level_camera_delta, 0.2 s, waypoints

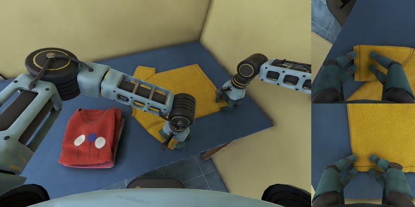R 320 521 353, 0 100 1, -32 -1 95, 27, tips 19 -21 131, 19 21 131, -19 21 131, -19 -22 131. L 71 520 182, 0 100 1, -82 0 58, 28, tips 18 22 131, 19 -22 131, -19 -22 131, -19 22 131. Base. Head 0 56. Camera 537, 0 83 56, 100 0 0

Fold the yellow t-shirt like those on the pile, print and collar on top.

R500503501499500500491t500505500i500495500m500495500r500505500 L498502501500500500492t500496500i500505500m500504500r500495500 B500500500
